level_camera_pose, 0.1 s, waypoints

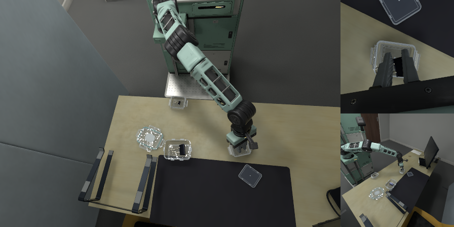R 169 840 170, 11 92 -37, -85 -10 -51, 16. Camera 908, -16 91 39, 99 17 0
R542710292511592463415490449016

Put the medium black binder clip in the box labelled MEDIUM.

R542719292510592463414490449010
